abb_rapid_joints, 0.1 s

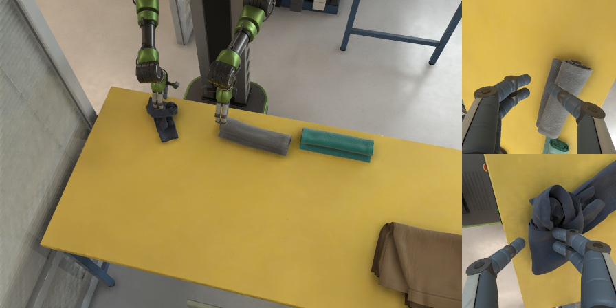R joints -16 -2 77 9 -106 16, 378 -124 839, 15 0 -99, 99 1 15, 40, tips 0 -30 145, 12 28 147, -12 28 146. L joints -9 -2 95 3 -111 10, 465 161 942, 37 0 -93, -93 0 -37, 26, tips 0 22 146, 12 -20 147, -12 -21 147. Torso joints 829. Base. Camera 1323 444 2328, -45 -14 -88, -24 97 -3
T_ROB_R: MoveAbsJ [-16.1,-1.8,77.0,8.6,-105.5,15.6], vmax, fine, tool0;
T_ROB_R: g_MoveTo 40.5;
T_ROB_R: Set_thumb [0.0,-29.5,145.3];
T_ROB_R: Set_index [11.5,28.0,146.8];
T_ROB_R: Set_middle [-11.5,28.2,146.5];
T_ROB_L: MoveAbsJ [-9.4,-1.7,94.9,2.9,-111.0,10.0], vmax, fine, tool0;
T_ROB_L: g_MoveTo 25.6;
T_ROB_L: Set_thumb [0.0,22.1,145.6];
T_ROB_L: Set_index [11.5,-20.4,146.8];
T_ROB_L: Set_middle [-11.5,-20.8,147.0];
Set_torso [828.6];
Set_base [0.0,0.0,0.0];

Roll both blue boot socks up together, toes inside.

T_ROB_R: MoveAbsJ [-16.2,-1.5,76.4,8.6,-105.3,15.8], vmax, fine, tool0;
T_ROB_R: g_MoveTo 40.2;
T_ROB_R: Set_thumb [0.0,-29.3,145.2];
T_ROB_R: Set_index [11.5,27.9,146.9];
T_ROB_R: Set_middle [-11.5,28.0,146.5];
T_ROB_L: g_MoveTo 25.5;
T_ROB_L: Set_thumb [0.0,22.2,145.9];
T_ROB_L: Set_index [11.5,-20.7,146.9];
T_ROB_L: Set_middle [-11.5,-20.5,147.0];
Set_base [-0.1,0.0,0.0];
